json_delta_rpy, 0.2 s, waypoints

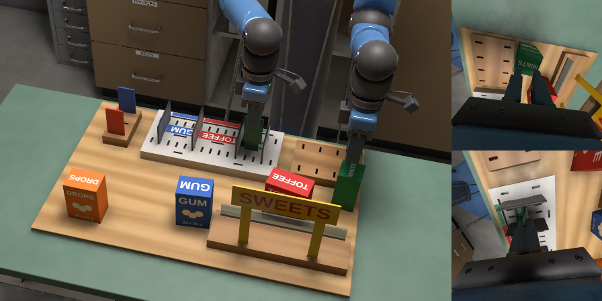R 462 108 125, 0 0 -100, 96 28 0, 3. L 472 341 156, 7 2 -100, 96 28 7, 20. Base. Camera 1453 538 1078, -64 -32 -70, -49 87 5

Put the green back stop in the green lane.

{"right": {"position": {"x": 0.0, "y": 0.0, "z": -10.0}, "grip": 0.00}, "left": {"position": {"x": -1.0, "y": -0.6, "z": 1.1}}, "base": {"forward": -0.3, "left": -0.4, "turn_left": 0.0}}
